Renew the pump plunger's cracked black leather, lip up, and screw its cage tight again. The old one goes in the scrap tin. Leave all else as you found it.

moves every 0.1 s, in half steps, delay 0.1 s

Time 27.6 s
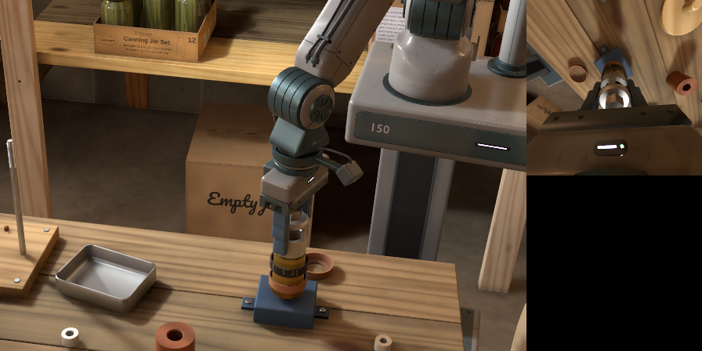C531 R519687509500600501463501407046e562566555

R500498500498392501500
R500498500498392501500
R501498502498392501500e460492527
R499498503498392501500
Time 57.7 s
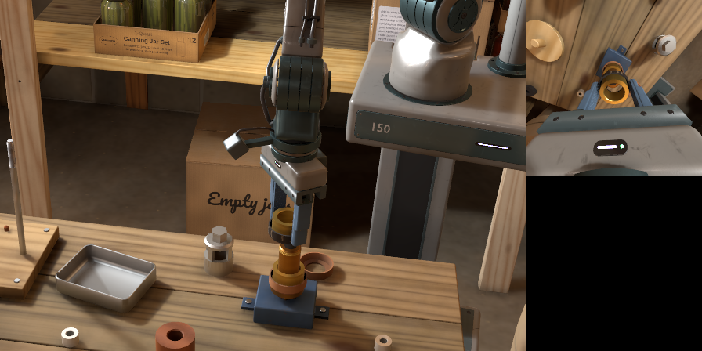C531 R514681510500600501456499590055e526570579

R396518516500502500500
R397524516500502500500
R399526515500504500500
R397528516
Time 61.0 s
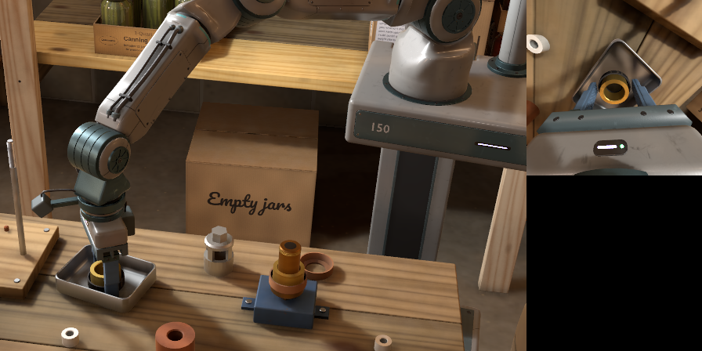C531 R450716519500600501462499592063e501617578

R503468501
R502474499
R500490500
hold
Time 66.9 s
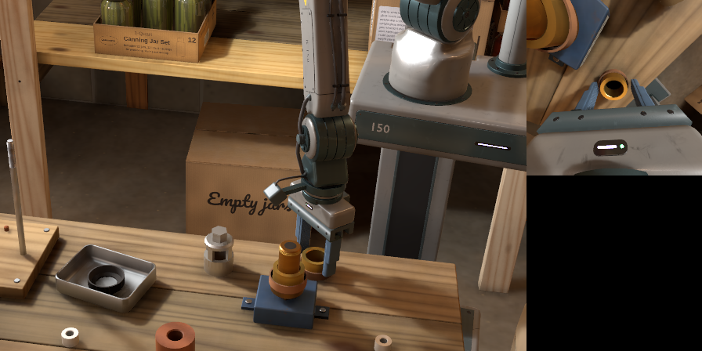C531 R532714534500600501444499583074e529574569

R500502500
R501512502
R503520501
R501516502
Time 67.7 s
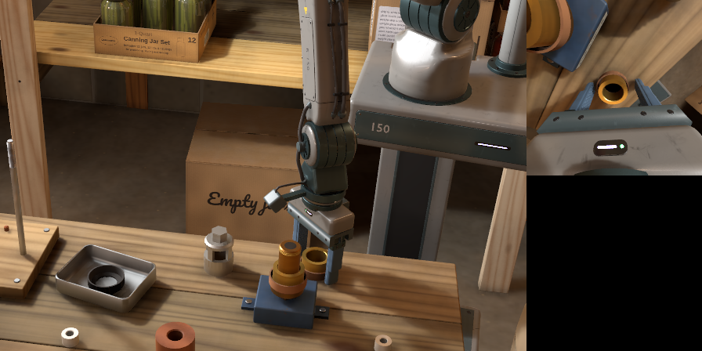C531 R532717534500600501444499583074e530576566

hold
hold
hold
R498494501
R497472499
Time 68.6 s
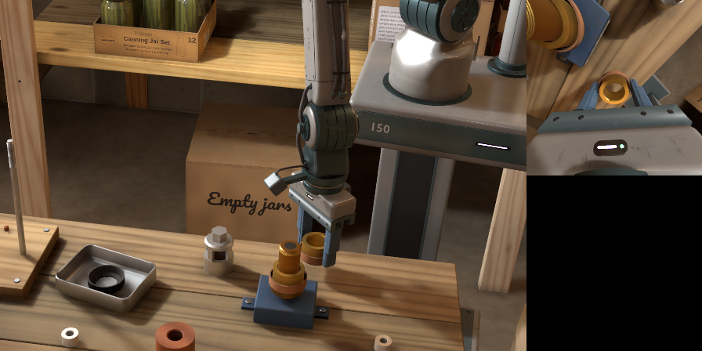C531 R531704533500600501446499584056e530567577

R479406459500508500500
R475414450500508500500
R471422441499508498500
R463438429499508498500
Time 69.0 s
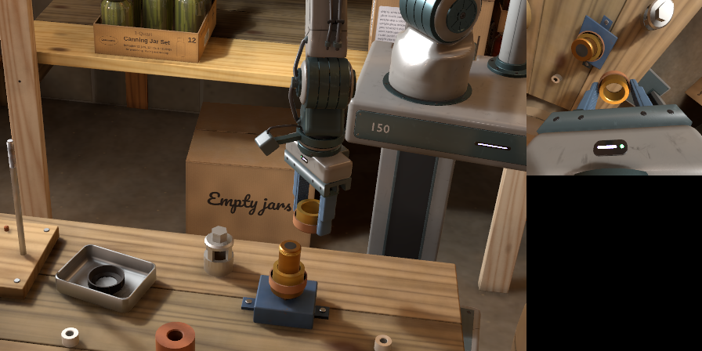C531 R526685523500600501451499587056e532562584

R462460425500508500500
R472498442500506500500
R485526467
R492526488
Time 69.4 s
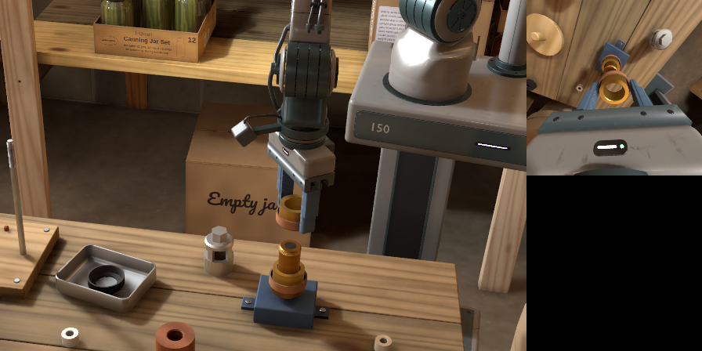C531 R520680510500600501456499590056e529568578

hold
hold
hold
R502514499
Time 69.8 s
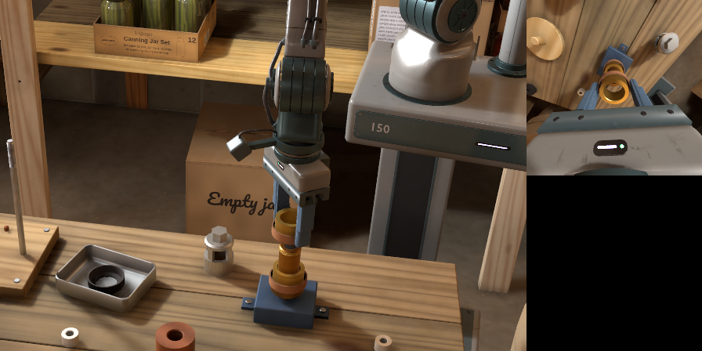C531 R519682509500600501456499590056e529569577

R502530499
R502532499
R500526500
R500532500
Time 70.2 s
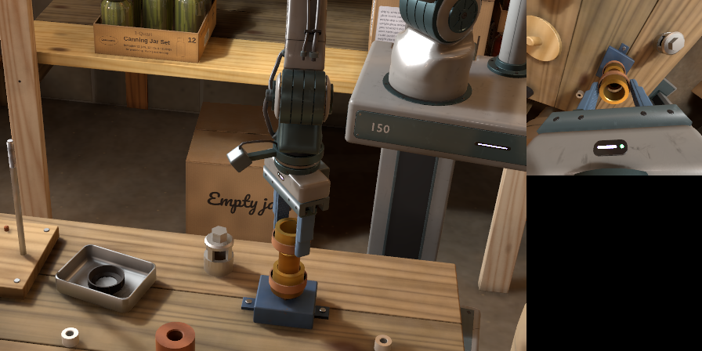C531 R519688509500600501456499590056e527572575

R500540500
R500540500
R500530500
R500516500
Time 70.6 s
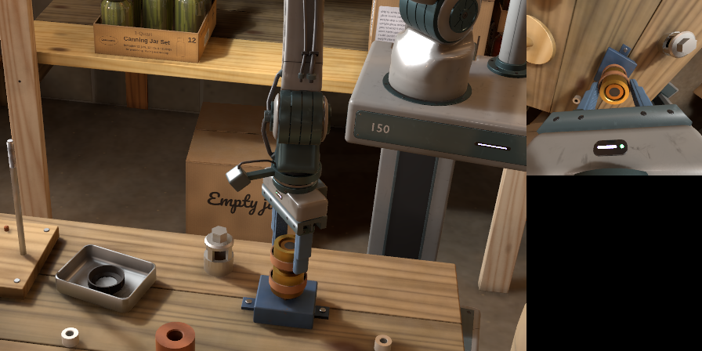C531 R519696509500600501456499590056e525576571

hold
hold
R500500500500502500515
hold
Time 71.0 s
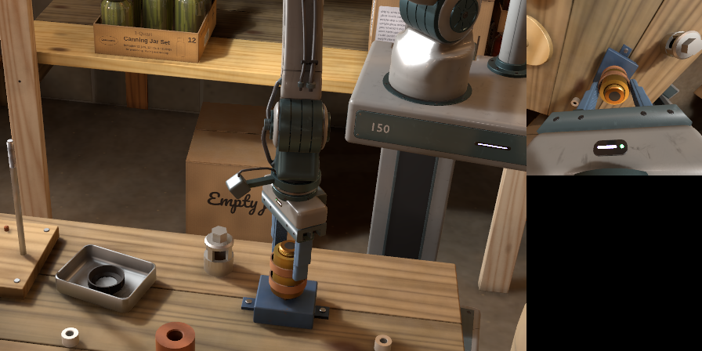C531 R519697509500600501456499590067e525577571

hold
hold
R499486503
R499460503500498500500
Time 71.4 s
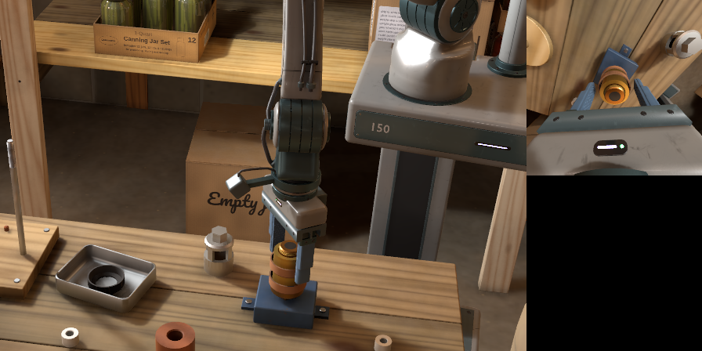C531 R519696509500600501456499590071e526576571

R493432508e506466537
R483416516500498500500e507458550
R465428534500498500500e503462556
R446458551500496500500e492476556
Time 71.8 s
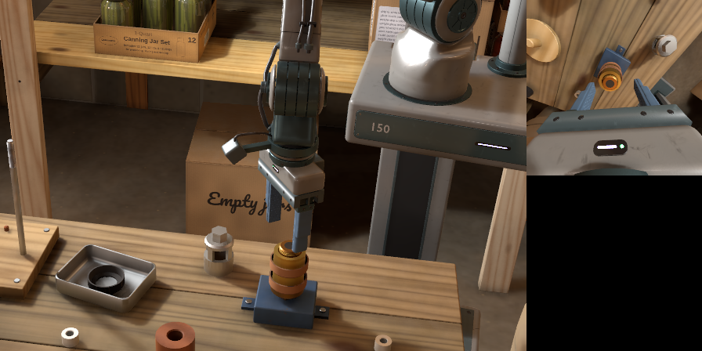C531 R515681513500600500455500589071e527568581

R433496561500496500500e478494549
R431528562500496500500
R437552559500496500500
R441564555
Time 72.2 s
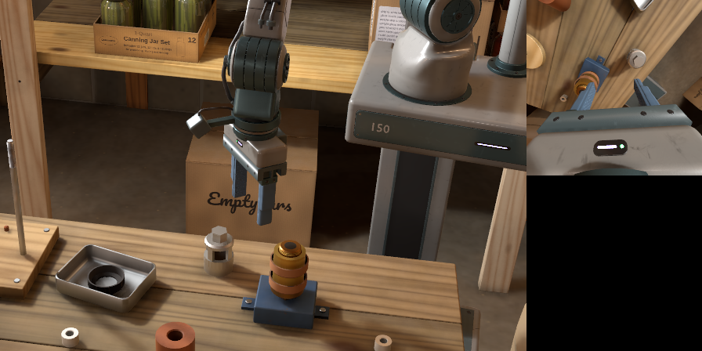C531 R502685525500600500452500588071e521569590

R447560548501498502500
R461548535
R477532521500498500500
R491514509
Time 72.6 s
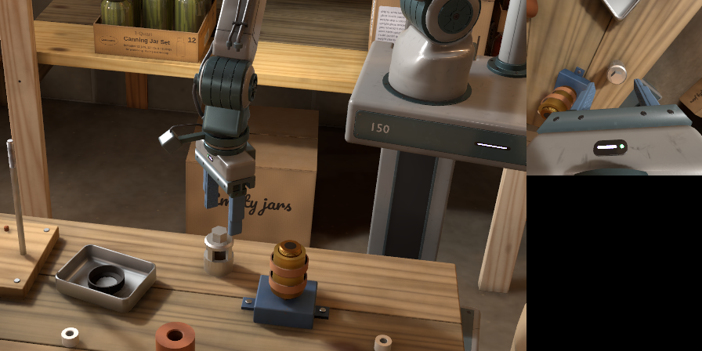C531 R493695533500600500451500587071e515575592

hold
hold
hold
hold
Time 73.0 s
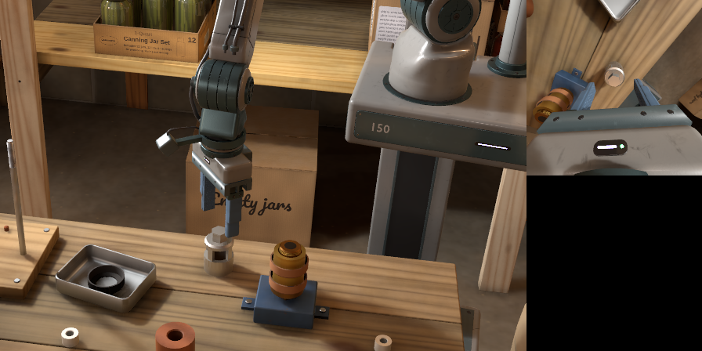C531 R493696534500600500451500587071e515575592

R500520500500500500497
R498540501
R498554501
R500556500
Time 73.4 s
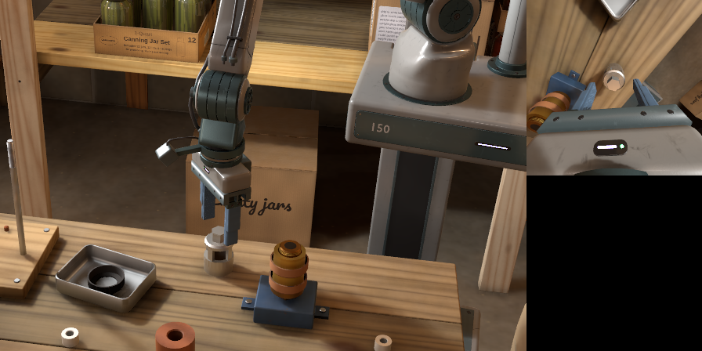C531 R493703534500600501451500587068e513579590

R502556499
R499554498
R499542498
R500528500
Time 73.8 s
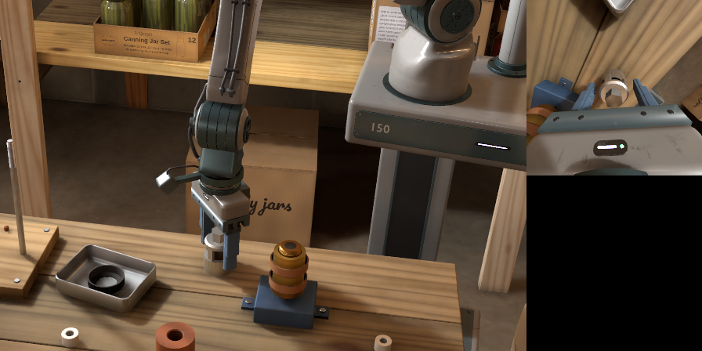C531 R493714534500600501451500587068e510586585

R501514502
hold
hold
hold
R500500500500500500468
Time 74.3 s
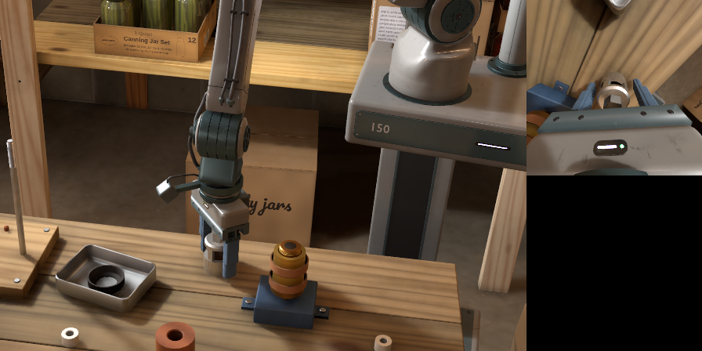C531 R493716534500600500451500587068e509587585

hold
hold
hold
R500484500
R500460500
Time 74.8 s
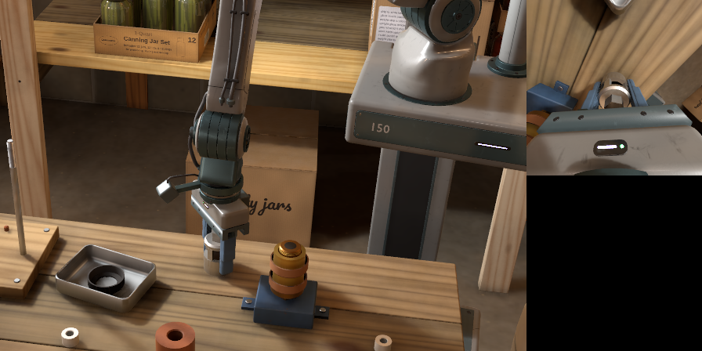C531 R493716534500600501451499587046e510586585

R500434500
R500420500
R502412499
R505410496500496500500
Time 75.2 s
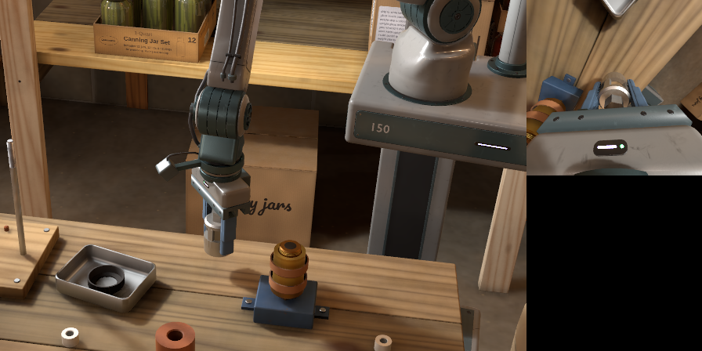C531 R493702534500600500451500587046e514577591

R518410485500488500500
R534414469500480500500
R553426452502476499500
R567442439502472499500
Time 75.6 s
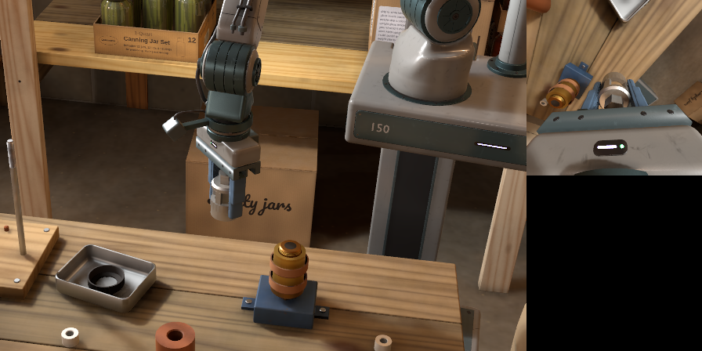C531 R498683529500600500442500582046e521568593

R573456432500470500500
R575468429500472500500
R570476436500478500500
R556486449500484500500
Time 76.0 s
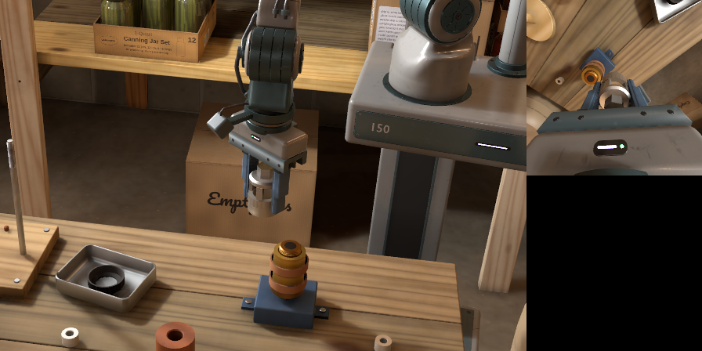C531 R513675515499600501427499568046e526567585

R536492468
R516496486
hold
hold
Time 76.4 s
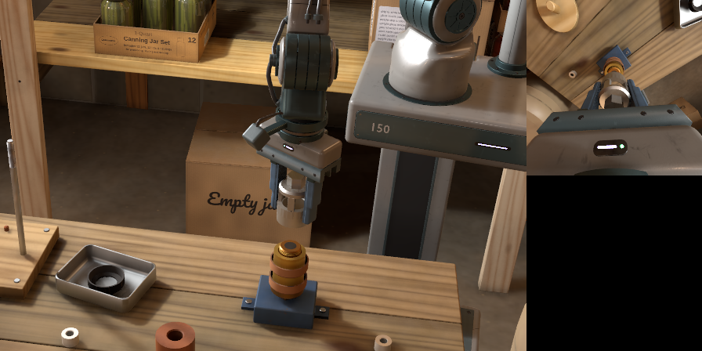C531 R519674509499600501423499564046e527567582

R498520501500498500500
R498540501
R498548501
R498542501
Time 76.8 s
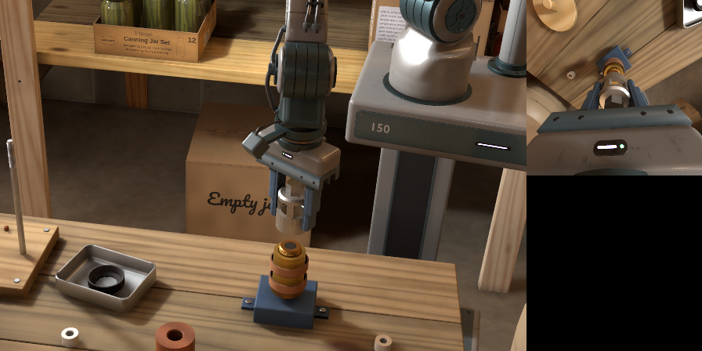C531 R519679509499600501423499563046e525570580

R500532500e485520491
R500520500498508501500e490512493
R500510500500546500500e508498490
R498502501500584500500e527486481
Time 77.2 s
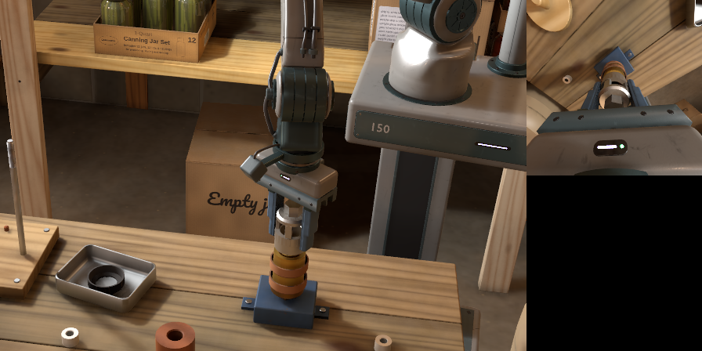C531 R519686509500600500427500568046e524573577

R498502501500604500500
R500502500500610500500
R500502500499610498500
R500502500499608498500
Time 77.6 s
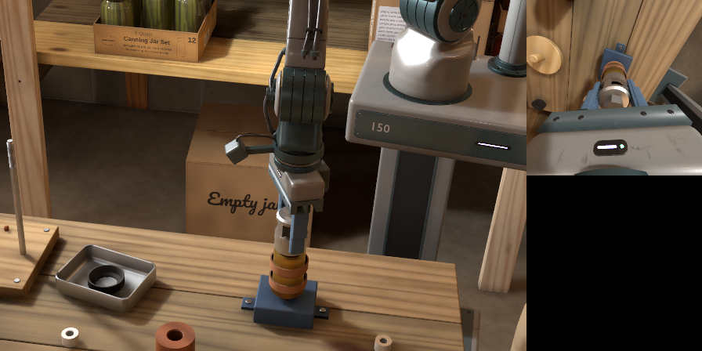C531 R519686509500600501494499600046e532569573

R500502500499608498500
R500502500499610498500
R499502498499610498500
R499502498499608498500
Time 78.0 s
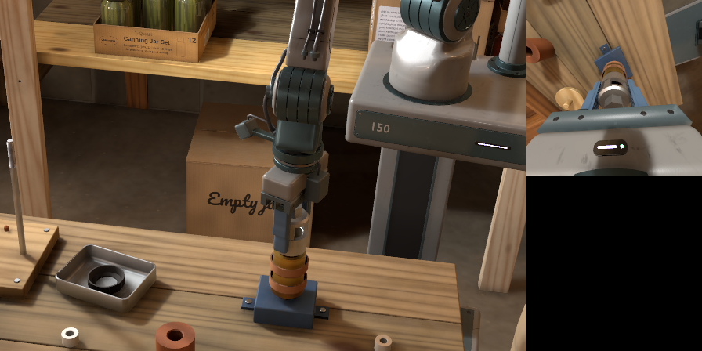C531 R519686509500600501568499574046e539566569

R499502498499608498500
R499502498499608498500
R499502498499608498500
R499502498499608498500
